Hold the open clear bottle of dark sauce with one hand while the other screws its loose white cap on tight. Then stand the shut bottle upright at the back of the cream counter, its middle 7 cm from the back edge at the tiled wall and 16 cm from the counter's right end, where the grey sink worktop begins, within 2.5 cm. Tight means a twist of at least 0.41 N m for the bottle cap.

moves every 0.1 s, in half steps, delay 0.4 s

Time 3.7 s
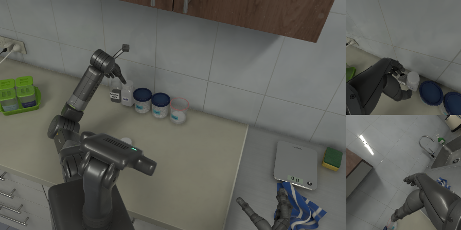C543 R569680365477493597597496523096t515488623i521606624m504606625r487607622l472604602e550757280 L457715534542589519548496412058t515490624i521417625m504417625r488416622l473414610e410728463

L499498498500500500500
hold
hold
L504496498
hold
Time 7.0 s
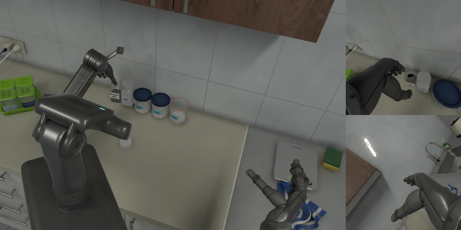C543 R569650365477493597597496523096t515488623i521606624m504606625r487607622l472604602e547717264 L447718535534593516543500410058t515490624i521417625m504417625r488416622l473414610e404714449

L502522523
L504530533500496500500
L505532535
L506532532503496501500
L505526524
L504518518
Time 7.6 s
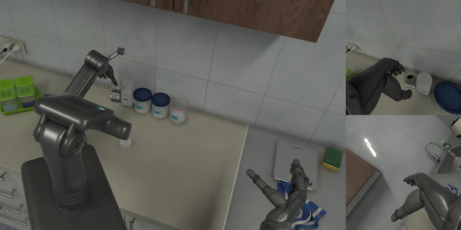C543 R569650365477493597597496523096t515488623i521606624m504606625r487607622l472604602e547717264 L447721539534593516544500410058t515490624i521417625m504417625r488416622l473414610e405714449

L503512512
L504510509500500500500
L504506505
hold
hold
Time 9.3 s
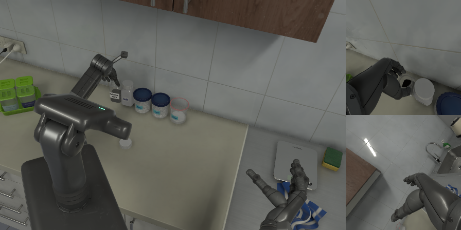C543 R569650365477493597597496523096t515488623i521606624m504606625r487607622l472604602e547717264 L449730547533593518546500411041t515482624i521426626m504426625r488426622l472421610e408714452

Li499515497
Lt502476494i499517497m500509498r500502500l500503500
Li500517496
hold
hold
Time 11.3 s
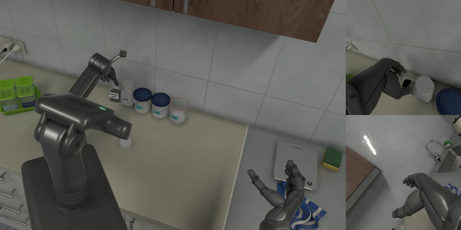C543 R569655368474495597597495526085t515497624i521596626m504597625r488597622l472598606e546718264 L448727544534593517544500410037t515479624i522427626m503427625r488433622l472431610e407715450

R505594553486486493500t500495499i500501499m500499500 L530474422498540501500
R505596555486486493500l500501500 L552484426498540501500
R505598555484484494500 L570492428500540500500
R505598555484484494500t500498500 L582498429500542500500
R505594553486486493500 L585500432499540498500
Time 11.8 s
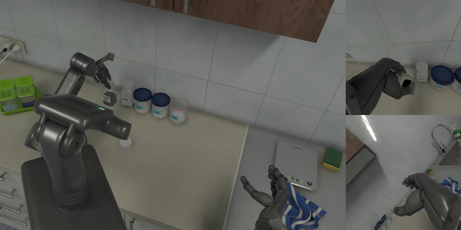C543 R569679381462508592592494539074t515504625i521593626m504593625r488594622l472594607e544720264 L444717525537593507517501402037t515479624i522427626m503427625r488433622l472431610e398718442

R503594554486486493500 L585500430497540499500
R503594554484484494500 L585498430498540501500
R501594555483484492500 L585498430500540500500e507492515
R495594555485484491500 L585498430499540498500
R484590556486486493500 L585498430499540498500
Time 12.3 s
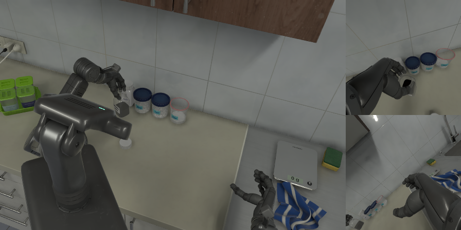C543 R569705396450522584585495552078t515500624i521593625m504593625r488594622l472595607e547720272 L462716506537593494481501402037t515479624i522427626m503427625r488433622l472431610e399721439

R477574550487488495500 L583498431500540500500
R474560543489490494500 L585498430500540500500
R478540530493492494500 L585498430499538498500
R484524518494494496500 L585498430499538498500
R491510509 L584498428499540498500
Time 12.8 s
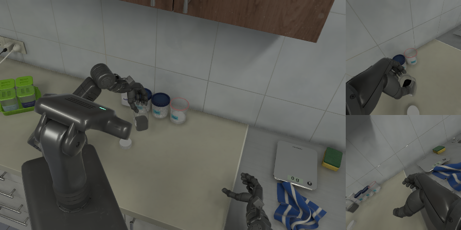C543 R567730410440535572577498564078t515500624i521593625m504593625r488594622l472595607e548723287 L483716487532593481448500415037t515479624i522427626m503427625r488433622l472431610e402719444

L585498430500540500500
L585498430499540498500
L585498430499538498500e573492530
L585498430501538497500e588506519
L586496429501540497500e599512509
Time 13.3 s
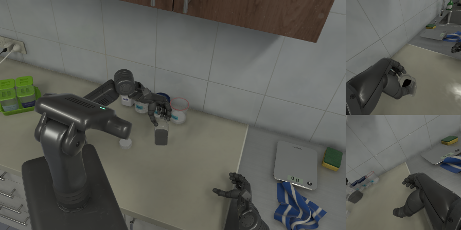C543 R562740418437542565572500570078t515500624i521593625m504593625r488594622l472595607e547724296 L505717469522593470421500439037t515479624i522427626m503427625r488433622l472431610e410713453

L588496429499540498500t503475493i498516496m501509497e608514501
L586498429500540500500e611514493
L584500428500538500500
L578502431499536498500
L559520446501528497500
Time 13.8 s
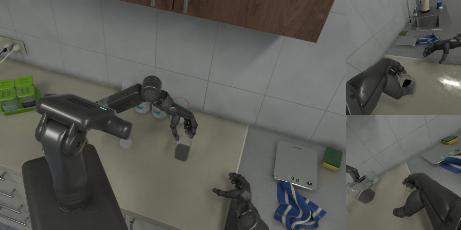C543 R562741418437542565572500569078t515500624i521593625m504593625r488594622l472595607e547724296 L524717452512593465405500467037t515479624i522427626m503427625r488433622l472431610e430712460

L539536465501518497500
L519540480500510500500
L506530493
L499516498
hold
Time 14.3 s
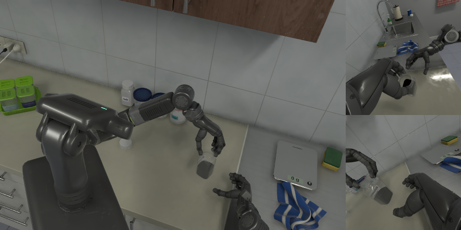C543 R562741418437542565572500569078t515500624i521593625m504593625r488594622l472595607e547724296 L547719434498593463400500504037t516479624i520427625m504427625r488433622l472431610e456714456

hold
hold
hold
hold
R498496496 L497496497
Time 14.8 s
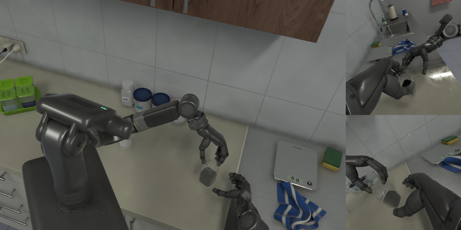C543 R562741418437542565572500569078t515500624i521593625m504593625r488594622l472595607e547724296 L549727431497593463400500509037t516479624i520427625m504427625r488433622l472431610e458717454

R497494495
Lt501475493
hold
hold
R495500504t500505500i500495500m500495500r500495500l500498501 L499504498t502473492i500517496
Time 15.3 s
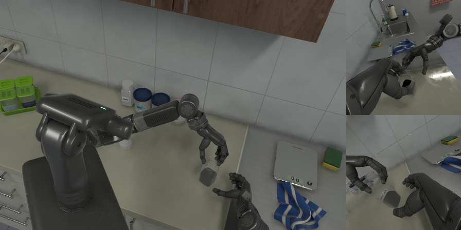C543 R562741418437542565572500569078t515500624i521593625m504593625r488594622l472595607e547724296 L549726431497593463400500508037t516479624i520427625m504427625r488433622l472431610e457717454

R488504512502498499500t500507501i500495501m500498500l501496502 L499512498
R479508521502494499500t500502500i500497500r500499500l501500500 L499516498
R471512529500494500500t500503500i500497500m500499500r500498500l500497501 L499514498t501479495i500513497m501507498
R469510532500494500500t501513500i500492500m500495500 L499508498t500493499i500504499m500502499
R467508533500494500500t500501500i500499500m500499500 Lt500501500i500499500m500499500r500499500l500499500
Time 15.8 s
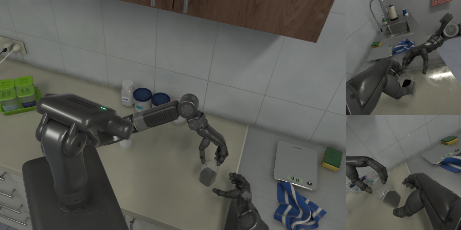C543 R562740418437542565572500569076t515501624i521592625m504592625r488593622l472595607e547724296 L549727431497593463400500508037t515479624i520427625m504427625r488433622l472431610e457717454

R468506530i500502500m500499500 Lt500502500i499499500r500498500l500498500
R471506527500498500500m500501500 L498498496t500502500i499499500m500499500r500497500l500497500
R476502520 Lt500502500i500498500m500498500r500497500l500497500
R484500512t500501500i500497500m500497500r500497500l500496500 L498496496t500506500i500495500m500494500r500493500l500493500
R492498506t500503500i500495500m500495500r500495500l500494500 L497486497t500510500i500489500m500489500r500486500l500484500
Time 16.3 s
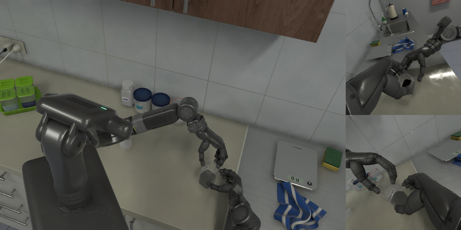C543 R555743425434542562568500573058t516512625i521584626m504587625r488589622l472590609e544725304 L549730432497593463400500508039t515480624i521425626m504426625r488433622l472431610e456718453

Rm500495500r500495500l500494500 L492474502t500511500i500489500m500488500r500485500l500483499
Rt500503500i500495500m500495500r500495500l500494500 L480462509502496499500i500493500m500493500r500487500
R498498496t500503500i500495500m500495500r500495500l500494500 L465458516504492500500
Ri500495500m500495500r500495500l500494500 L442468527507486501500r500497500
Rt500503500i500495500m500495500r500495500l500494500 L422482536508478503500
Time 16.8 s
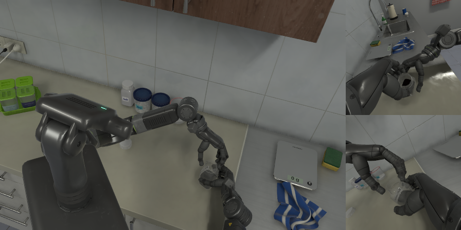C543 R549744431433542561567500574063t515507625i521585625m504586625r488586622l472586609e543725308 L549730431497593463400500508052t515486624i520420626m504420625r488425622l472422610e456718454

Rt500503500i500499500m500495500r500495500l500494500 L409492542511474504500
Rt500505500i500498500m500499500r500495500l500499500 L403496547511472506500i501500500
Rt501517498i500493499m500497499r500498500 L401498548511472506500e388468510
Rt502528495i500487498m500495498r500497499 L402498550511472506500e386464502
Rt501529494i500486497m500493498r500496499 L403500547511472506500e388464492
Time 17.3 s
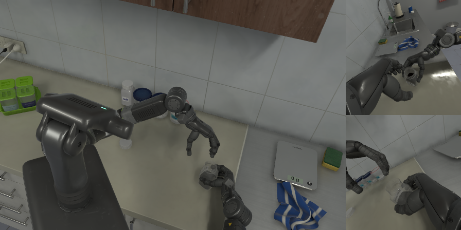C543 R549744431433542561568500574054t515510625i521579625m504579625r488579622l472577609e543725308 L537722438500594467400499498067t515494624i520413626m504413625r488412622l472410609e445714459

Rt501530493i499482497m500490498l500499500 L403504547513472505500e397484473
Rm500489498l500497500 L405514546514470507500e410512453
L404522549514468507500
L406530550512470508500
L405538548511470506500
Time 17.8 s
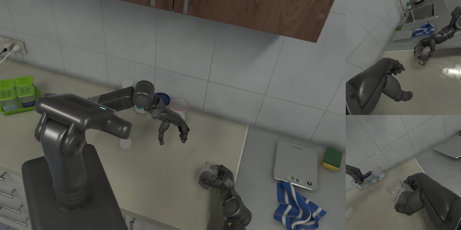C543 R549744431433542561567500574050t516513625i521578625m504578625r487578622l472576609e543725308 L512722452504597477404497471067t515494624i521413626m504413625r488412622l472410609e415706460

L407548547512470508500
L413552545512470508500
L427548538511474506500
Rt500530494i500483497m501491498 L439542530511478504500
L457532522508484503500
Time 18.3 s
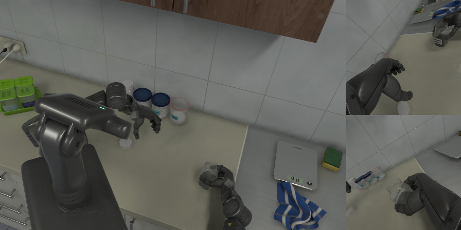C543 R549744430433542561568500574050t516513624i520578625m504577625r487577622l472573609e543725308 L490727463504599489414497449067t515494624i521413626m504413625r488412622l472410609e395713444

L474520514503490503500
L487508506
L496502502501498502500
hold
hold
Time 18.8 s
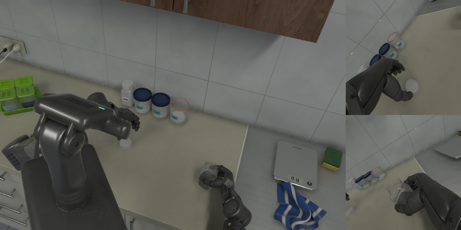C543 R549744430433542561567500574050t516513624i520577625m504577625r487577622l472573609e543725308 L469740474501600499429501430067t515494624i521413626m504413625r488412622l472410609e385720426

Rt499530494 L501498497
hold
hold
R504500498l500498500 L504500498
hold
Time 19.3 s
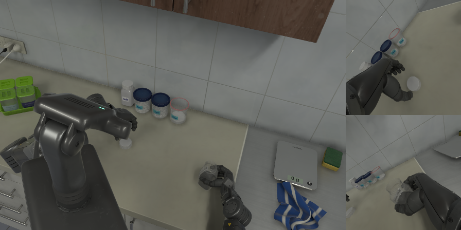C543 R549744431433542561568500574050t516513624i521577625m504577625r487577622l472573609e543725308 L467741476500600500431500428067t515494624i521413626m504413625r488412622l472410609e385720424

hold
hold
L503506497t500498500i500499500r500502500l500502501
L503518497t500494500i500502500m500502500
L504532494t500498500i500501500
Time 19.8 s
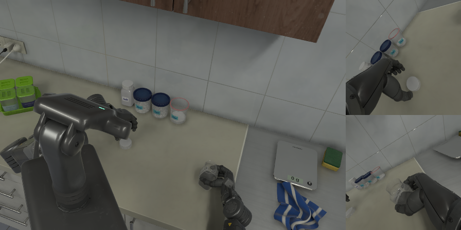C543 R549744431433542561568500574050t514512624i521577625m504577625r487577622l472573609e543725308 L467741475500600500431500428067t515494624i521413626m504413625r488412622l472410609e385720424

L504540494t500497500m500501500
L502542495t500501500i500501500m500501500
L503540497l500499499
L503532497
L502522499l500500499
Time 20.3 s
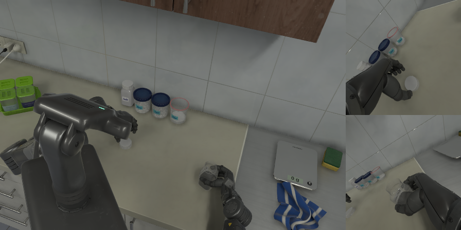C543 R549744430433542561568500574050t515512624i521577625m504577625r487577622l472573609e543725308 L467745475500600500431500428062t515491624i521414626m504414625r488414622l472412610e385721422

L502510499
Rt501531493i500484497
Ll500500501
L501498497t500497500i500502500m500503500r500503500l500505501
Lt500495500i500504500m500505500r500505500l500506500
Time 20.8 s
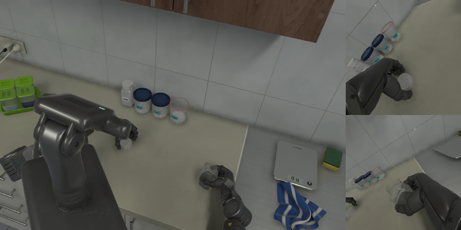C543 R549744430433542561568500574050t515512624i521577625m504577625r487577622l472573609e543725308 L468754474500600500431500428062t515491624i521414626m504415625r488414622l472412609e385723418

Lm500505500l500504500
L502498499t500496500i500504500m500505500r500505500l500503499
Lt500496500i500505500m500505500r500505500l500505500
Lt500496500i500505500m500505500r500505500l500505500
Lt500496500i500505500m500505500r500505500l500506500
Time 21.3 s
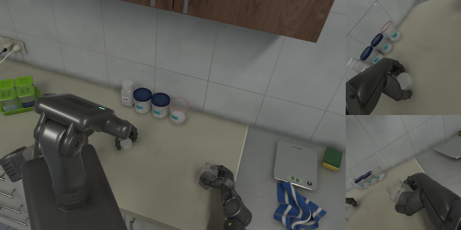C543 R549744430433542561568500574050t515512624i521577625m504577625r487577622l472573609e543725308 L468755474500600500431500428058t515489624i521416626m504417625r488416622l472417610e385724417

Lt500501500i500506500m500500499r500505500l500505500
Li500506500r500505500l500505500
Li500506500r500505500l500505500
Lt500495499i500501499m500502500l500502500
Lt501490499i500502499m500503500
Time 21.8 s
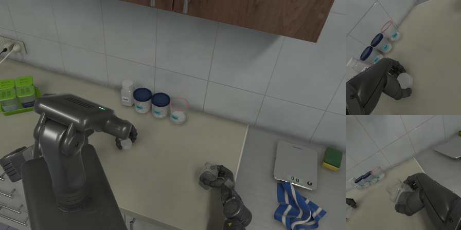C543 R549744430433542561568500574050t515512624i521577625m504577625r487577622l472573609e543725308 L468755474500600500431500428048t515485624i521422626m504423626r488423622l472422609e385724417

Lt501488499i500503499
Li499505499m500503500r500501500
Lt500491499i499506499
Lt500492499m500504499l500501500
hold
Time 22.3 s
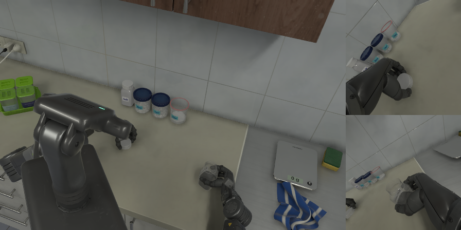C543 R549744430433542561568500574050t515512624i521577625m504577625r487577622l472573609e543725308 L468755474500600500431500428045t515485624i521426625m504424625r488430622l472429609e385724417

hold
L502486499
L504472498
L511452495500496500500
L523436487500492500500
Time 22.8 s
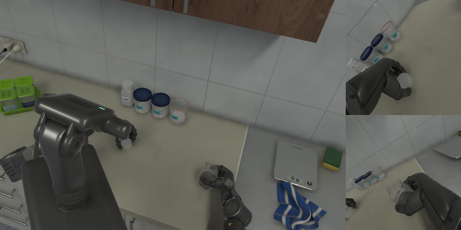C543 R549744430433542561568500574050t515512624i521577625m504577625r487577622l472573609e543725308 L468755474500600500431500428044t515484624i521426625m504424625r488431622l472429609e385724417

L546428476500482500500
L566428467498472501500
R503498501 L578430460498466501500
L580434459500466500500e603490604
L576442460500468500500e605466608
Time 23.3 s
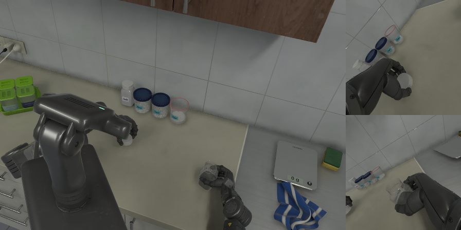C543 R549744430433542561568500574050t515512624i521577625m504577625r487577622l472573609e543725308 L470746473501600500433501426044t515484624i521426625m504424625r488431622l472430609e387723422

L571450463498470501500e600446603
L562460467498476501500e587424594
L547472474500482500500e561410580
L536482477500484500500e544404568
L532484479497486499500e542408553
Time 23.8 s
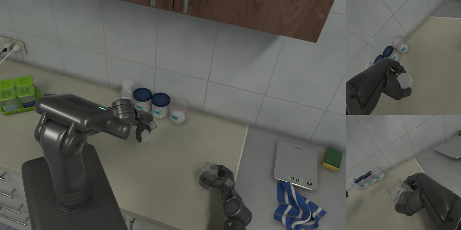C543 R550744431433542561568500574050t515512624i521577625m504577625r487577622l472573609e543725308 L489729464500600500456500410044t515484624i521426625m504424625r488431622l472430609e410721446

L533484480497486499500e546416543
Rt502531494m500491498r501496499 L533486480497488499500e550420532
L535488480500486500500e556424527
L538490478500486500500t499491499e562430520
L540490477500486500500e565436512
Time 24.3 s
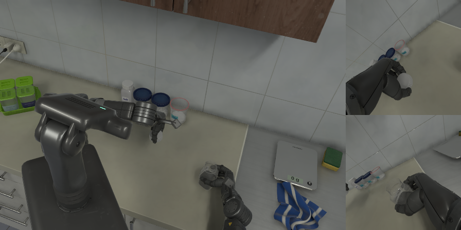C543 R550744431433542561568500574050t515512624i521577625m504577625r487577622l472573609e543725308 L501723457500600500472500404044t515484624i521426625m504424625r488431622l472430609e427699466

Re493506503 L540490477500486500500e564444506
L542490476500484500500e570450499
L561492465500478500500e598446488
L582492453500470500500e624440474
L597494447500466500500e635444458
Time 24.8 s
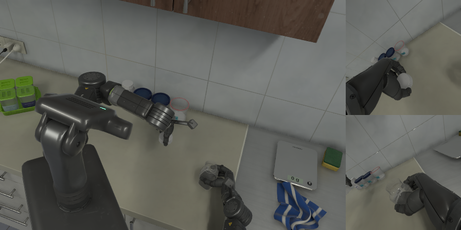C543 R550744431433542561568500574050t516512624i521577625m504577625r488577621l472573609e543725308 L510720453500600500485500401044t515484624i521426625m504424625r488431622l472430609e443681472

L600494445500464500500e630450442
L595496448500466500500e614452437
L587496451499468498500e604454430
Rt500531493r500497500 L569508459500474500500e578466435
L552514469501480497500e559480446
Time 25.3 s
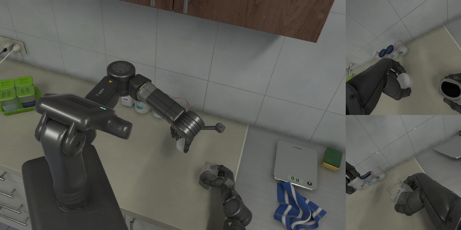C543 R550744431433542561568500574050t516512625i521577625m504577625r488577621l472573609e542726308 L528719443500600500508500400044t515484624i521426625m504424625r488431622l472430609e470666467

L527526483e535492466
L510526493499496498500e517498484
L502516499
L499504498500500500500
R499498498 L497498499
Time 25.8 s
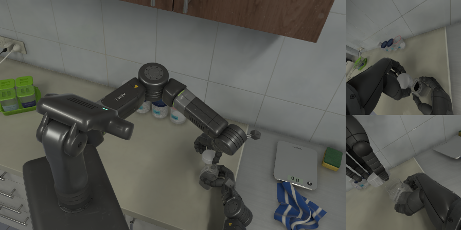C543 R550744431433542561567500574050t516512624i521577625m504577625r488577621l472573609e542726308 L549721432500600500534500406044t515484624i521426625m504424625r488431622l472430609e495657451

hold
Rt499531494
hold
hold
L497498499
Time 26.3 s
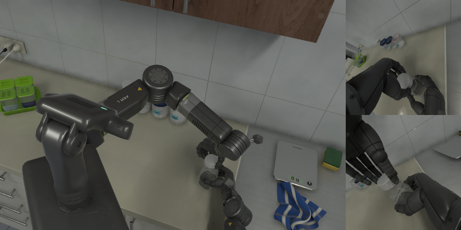C543 R550744431433542561567500574050t516512624i521577625m504577625r488577622l472573609e542726308 L551724432500600500536500407044t515484624i521426625m504424625r488431622l472430609e497656449

hold
hold
hold
L500498496504500500500t501486498i500508499m501506499
L502500490512500503500t502477496i500512498m501508498e521488475
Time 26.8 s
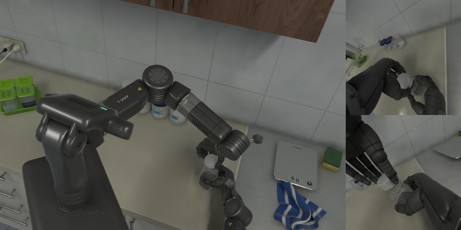C543 R550744431433542561568500574050t515512625i521577625m504577625r488577622l472573609e542726308 L551724432500600500535500406044t515484624i521426625m504424625r488431622l472430609e497656449

L505504487519500507500t502475495i500513498e531482462
L504504489516500506500t502474494i500514497m500509497r500502500l500501500e529482462
L501506493509500505500m500510497e518492476
L498506501e508490488
L495504504i499515497r500504499e502490495
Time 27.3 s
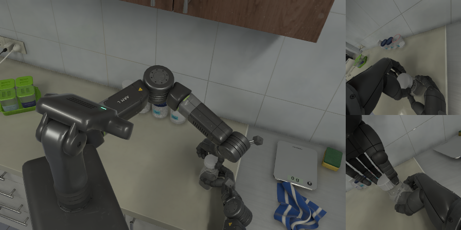C543 R550744431433542561568500574050t515512625i521577625m504577625r488577622l472573609e542726308 L551725431499600503535504407043t515484624i521427625m504424625r488431622l472430609e498656447

L494498507502500499500e499490498
L494500507t501477495i499513497r500502499
L496502506495500498500t501475495m500509498
L496502506487500495500t501474494i499513497
L496504506484498494500
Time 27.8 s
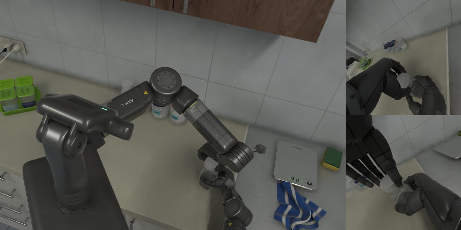C543 R550744431433542561568500574050t515512625i521577625m504577625r488577622l472573609e542726308 L551727431496599511535512407042t515483624i522427626m504424625r488432622l472430609e502652441

L495506504487500495500
L498508501492500497500
L499508498
L499506498
hold
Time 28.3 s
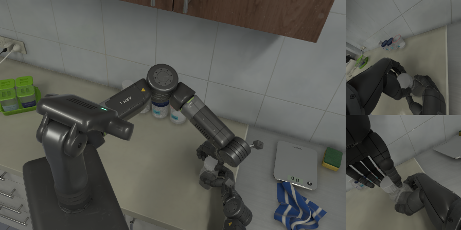C543 R550744431433542561568500574050t515512625i521577626m504577625r488577622l472573609e542726308 L551727432498600504536504407042t515484624i521428626m503425625r487433621l472430609e499652445

hold
L498498501500500500500
hold
L498498501500504500500t502465490i499517496m501511497r500502500
L498500501500516500500t503460486i499520494m501513496r501503499
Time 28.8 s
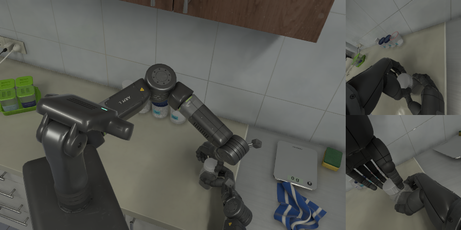C543 R550744431433542561567500574050t516512625i521577626m504577625r488577622l472573609e542726308 L551729431500600500536500407042t515484624i521428625m503425625r487433621l472430609e499653446

L498500501500532500500t503459486i499521494
L497502499502550499500r501502500
L497502499502566499500t501460487r500503500
L497500499501582502500
L497500499501590502500r500501500
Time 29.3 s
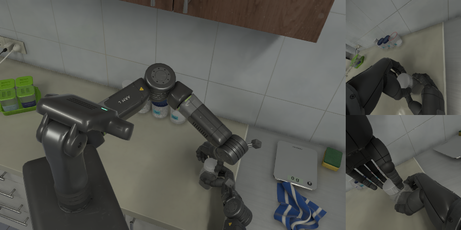C543 R550744431433542561568500574050t516513625i521577626m504577625r488577622l472573609e542726308 L551729431500600499531499405042t516483624i521428626m503425625r487433621l472430609e498653447

Rt498530493r501496499l500499500 L497502497502594499500r500498500
L497502497502596499500
L497502497502596499500
L495500498502596499500t500460486r501504499
L495502498500596500500
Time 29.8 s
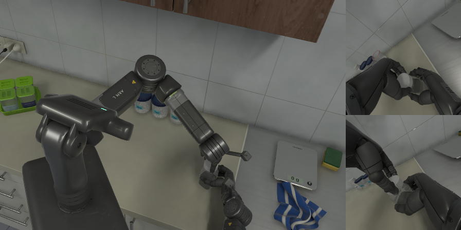C543 R550744431433542561568500574050t516513625i521578626m504577625r488577622l472573609e542726308 L551729431500600499471499404041t517483624i521428626m503425625r487434622l472430609e489650454

L495502498500596500500
L493502499502596499500r500502499
L493502499499594498500
L494500496487578501500
L495498494478564506500t499461487i499522494m501514496r501503499
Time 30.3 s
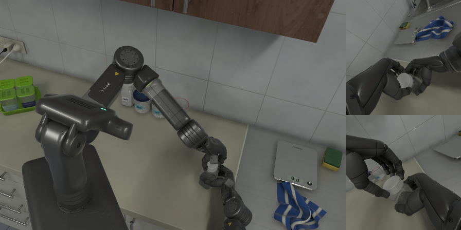C543 R550744431433542561568500574050t516513625i521577626m504577625r488577621l472573609e542726308 L551730430499600499409499459041t516482624i521428626m503425625r488433622l472430609e471651465

L493498494484570508500
L491502500496596502500
L494504505510622489500
L494506507511630482500
L496504506506616489500
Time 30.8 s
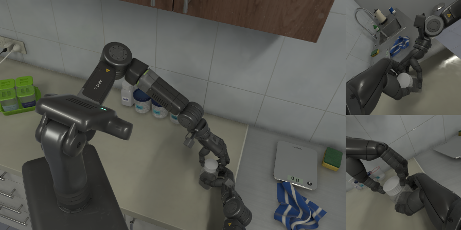C543 R550744431433542561568500574050t515512625i521577625m504577625r488577621l472573609e542726308 L549730429497600493405499530041t515482624i521427626m503425625r487433621l472430609e462651469

L498504505503600497500
L501504506503594501500
L501502506503596501500
L501502506503596501500
L501502506504596500500
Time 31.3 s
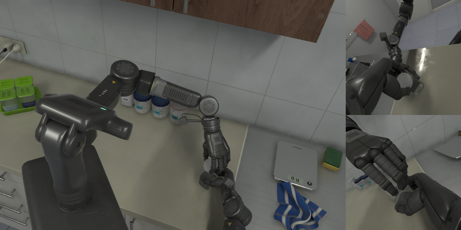C543 R550744431433542561568500574050t515512624i521577625m504577625r488577621l472573609e542726308 L548730430500600499472501596041t514482624i522427626m504424625r488432621l472430609e471667467

L501502506504594498500
L502502504504590498500t503462487
L502500504504580500500
Rr500497500 L502500504504566500500
L502500504504550500500
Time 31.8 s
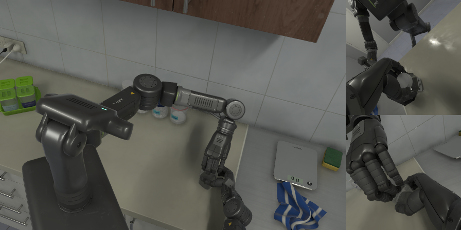C543 R550744431433542561568500574050t515512624i521577625m504577625r488577621l472573609e542726308 L548730431500600498554501584041t514481624i522427626m504424625r488432621l472430609e490671455

L501500502504532498500
L501500502504516498500
L499500503
Lt504461487r500504499
hold
